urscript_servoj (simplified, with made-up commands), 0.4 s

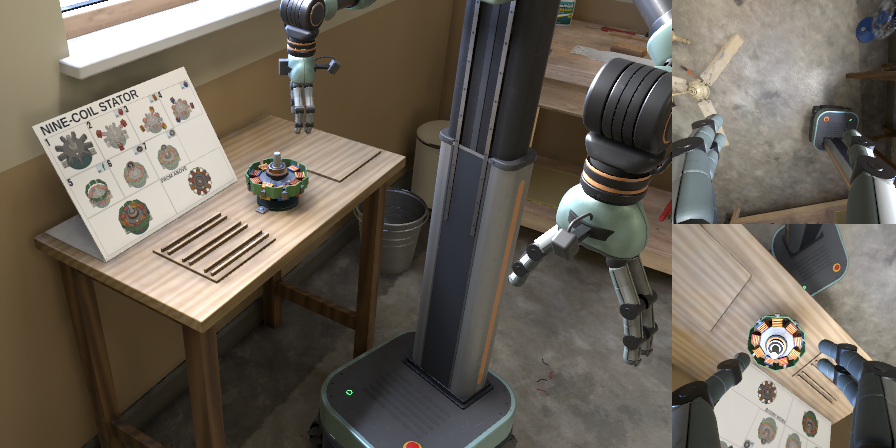R joints -44 23 137 14 -91 -46, 192 -286 224, 1 -4 -100, 46 89 -3, 74, tips 0 -46 145, 12 45 146, -12 45 146. L joints 18 54 85 53 -105 86, 463 549 375, 0 0 -100, 0 -100 0, 126, tips 0 75 145, 12 -74 147, -12 -74 147. Torso joints 945. Base. Camera 1031 795 835, -56 -63 -54, -76 65 4
right: servoj([-0.7713, 0.3975, 2.3974, 0.2469, -1.5880, -0.8062])
right: rq_move(104)
right: set_thumb([0.000, -0.046, 0.145])
right: set_index([0.012, 0.045, 0.146])
right: set_middle([-0.012, 0.045, 0.146])
left: servoj([0.3174, 0.9494, 1.4777, 0.9275, -1.8346, 1.4926])
left: rq_move(0)
left: set_thumb([0.000, 0.075, 0.145])
left: set_index([0.012, -0.074, 0.147])
left: set_middle([-0.012, -0.074, 0.147])
set_torso([0.945])
set_base([0.000, 0.000, 0.0000])

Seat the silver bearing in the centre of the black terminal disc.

right: servoj([-0.7709, 0.3934, 2.3964, 0.2442, -1.5897, -0.8100])
right: set_index([0.012, 0.046, 0.146])
left: servoj([0.3165, 0.9507, 1.4767, 0.9297, -1.8329, 1.4918])
set_base([0.000, 0.000, 0.0002])
